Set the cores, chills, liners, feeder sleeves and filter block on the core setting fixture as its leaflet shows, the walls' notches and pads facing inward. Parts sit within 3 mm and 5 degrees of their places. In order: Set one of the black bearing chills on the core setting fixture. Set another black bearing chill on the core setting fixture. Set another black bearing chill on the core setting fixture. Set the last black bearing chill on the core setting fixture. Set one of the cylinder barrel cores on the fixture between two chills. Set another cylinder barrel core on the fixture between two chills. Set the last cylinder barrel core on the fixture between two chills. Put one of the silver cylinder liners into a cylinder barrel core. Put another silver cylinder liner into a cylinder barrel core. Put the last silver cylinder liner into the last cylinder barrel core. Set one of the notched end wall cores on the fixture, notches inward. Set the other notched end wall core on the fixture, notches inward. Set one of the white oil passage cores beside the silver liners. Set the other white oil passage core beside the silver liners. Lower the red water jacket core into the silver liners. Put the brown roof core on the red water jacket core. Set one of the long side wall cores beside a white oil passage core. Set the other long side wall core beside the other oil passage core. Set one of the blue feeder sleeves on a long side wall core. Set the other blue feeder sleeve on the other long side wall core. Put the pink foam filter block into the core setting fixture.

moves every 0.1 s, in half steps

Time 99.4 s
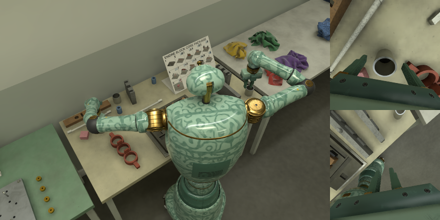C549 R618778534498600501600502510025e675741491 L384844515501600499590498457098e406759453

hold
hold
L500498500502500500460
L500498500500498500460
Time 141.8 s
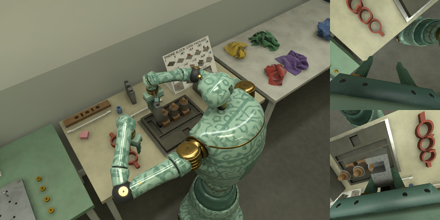C549 R478790508503600497413501450034e538758539 L453780427500600500595500468066e454748358

R488592487500490500500
R500596500
R502586502
R502566502
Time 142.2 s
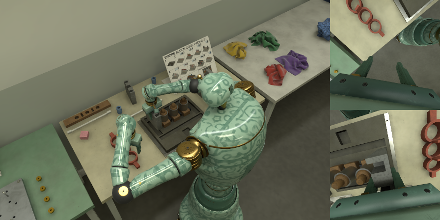C549 R475812506503600497418501443034e539774533 L453780427500600500595500468066e454748358

R502546502
R502524502
R504508501
R502498502
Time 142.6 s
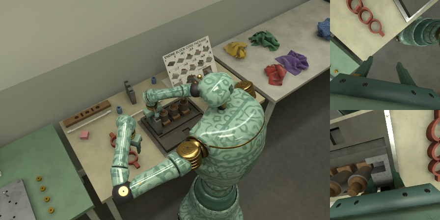C549 R475820506503600497417501444034e541779531 L453780427500600500595500468066e454748358

hold
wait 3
R502494500
R504494500
hold
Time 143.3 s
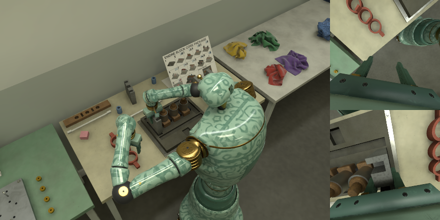C549 R475820506503600497417501444034e541779531 L453780427500600500595500468066e454748358

hold
hold
R502496498503500506500
R502500498503500510500
R502506500
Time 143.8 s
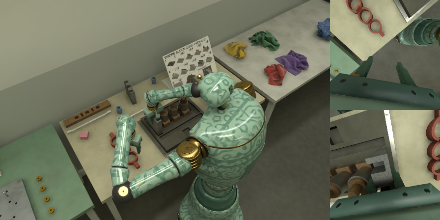C549 R475820506499600499417499444034e542781532 L453780427500600500595500468066e454748358

R502512500
R500514498
R502514500e505520489
R502516500e507520489
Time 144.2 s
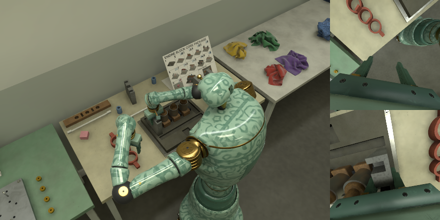C549 R475824506499600499417498444034e543784531 L453780427500600500595500468066e454748358

R502516500e505514493
R502508498e504506498
R502498498e500500502
Re500498502
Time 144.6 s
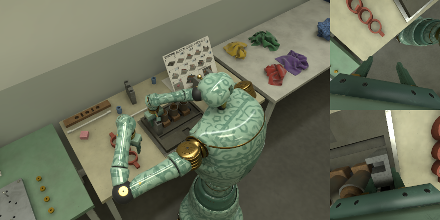C549 R475827506499600499417498444034e544786529 L453780427500600500595500468066e454748358

hold
R502500498500500502515
R502502498500500500508
R502502500500500500500
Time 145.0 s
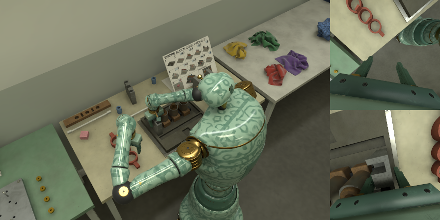C549 R476828506499600499417498444042e544786529 L453780427500600500595500468066e454748358

hold
R500496502
R500480500
R502460500
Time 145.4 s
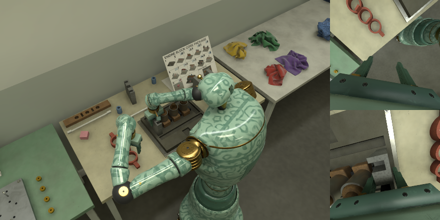C549 R475825506498600499417498444042e543785530 L453780427500600500595500468066e454748358

R502438500
R504424501500502500500
R517416510500510500500
R535416520500520500500
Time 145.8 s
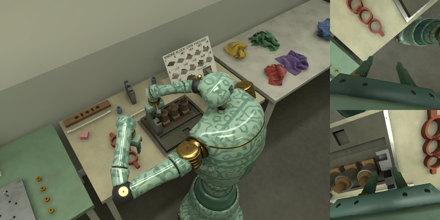C549 R478809507498600499415498448042e542775536 L453780427500600500595500468066e454748358

R554424532500532498500
R571436540500542498500
R580446546500548498500
R585452548498550498500e571448568
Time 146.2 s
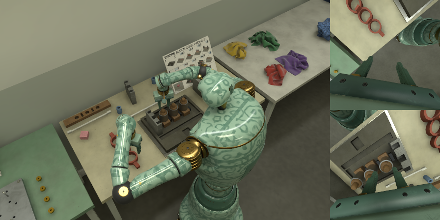C549 R493795516497600500403497477042e552761551 L453780427500600500595500468066e454748358

R587458550498550498500e576452559
R587462550500550498500e583452554
R589466551500552498500e589452547
R589468551500552496500e594456541
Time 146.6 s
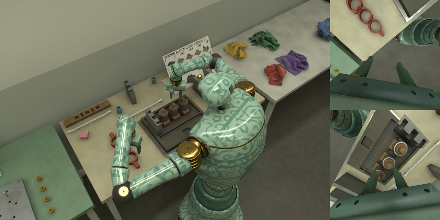C549 R511788527497600501401497514042e570752563 L453780427500600500595500468066e455748358

R589470551500552496500
R589472551500554498500
R591474551500554498500
R593476553500554498500
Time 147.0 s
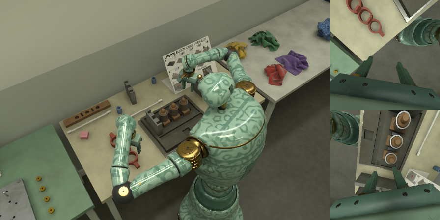C549 R531782538498600501414498551042e592744569 L453780427500600500595500468066e455748358

R591480553500552498500
R589482553500552498500
R583486548500550498500
R572490543500544500500
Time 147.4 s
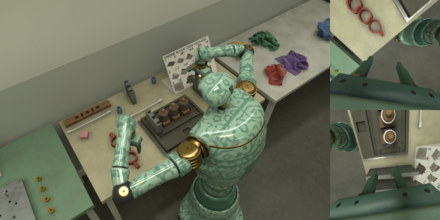C549 R549779548498600501438498579042e615740567 L453780427500600500595500468066e455748358

R559494535502536498500
R544498527502526498500
R524500513500514498500
R509500505
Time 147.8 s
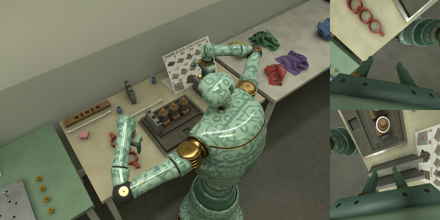C549 R556778553499600502451498587042e626741564 L453780427500600500595500468066e455748358

hold
hold
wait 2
B500501497
B502504487
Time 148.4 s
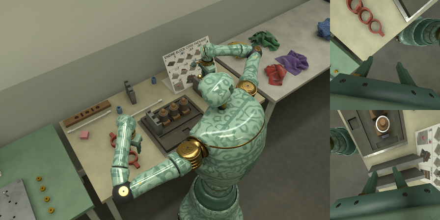C549 R557778553500600502452498588042e626741564 L453780427500600500595500468066e454748358

B504509473
B506513459
B507517447
B509520437
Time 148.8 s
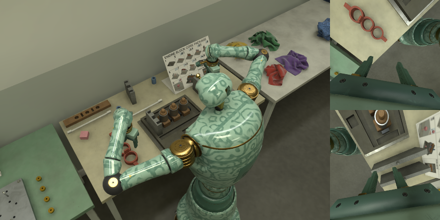C549 R565778552500600502462498593042e635741554 L448780438500600500590500457066e441748370

B510521431
B511523427
B511523426
B510522428
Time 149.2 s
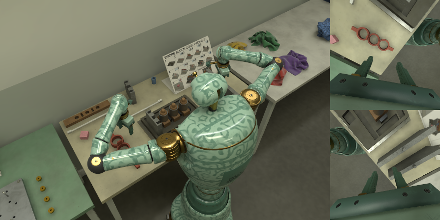C549 R580778546500600502483498598042e650741534 L442780461500600500579500439066e420748395

B509520435
B508518444
B506514456
B504510470
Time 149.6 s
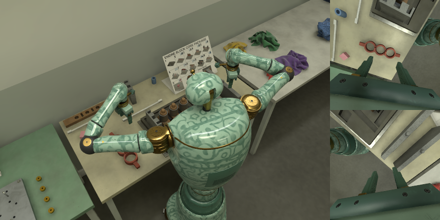C549 R591778540500600502500498600042e658741516 L440780479500600500568500426066e408748418

B502505484
B501503491
B499505485
B498509472
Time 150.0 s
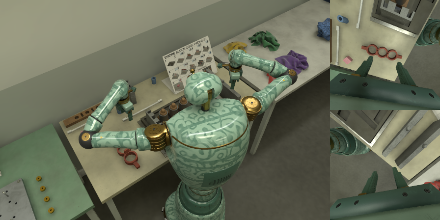C549 R595779538501600501504499600042e660741510 L441780484500600500564500423066e406748424

B498513459
R500498498 B498517448
B498521438
B498523430
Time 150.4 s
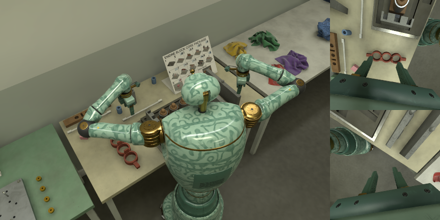C549 R604778526501600501519498598042e664741489 L444780496500600500552500414066e400748443

B497524427
B497525426
B498524428
B498522434
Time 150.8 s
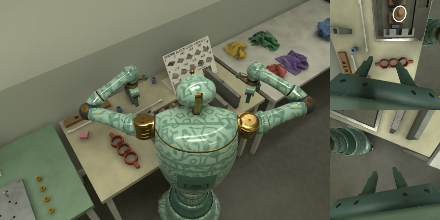C549 R614778507501600501540498592042e665741458 L451780512500600500532500405066e397748470

B497519442
B498516453
B499512466
B499507480
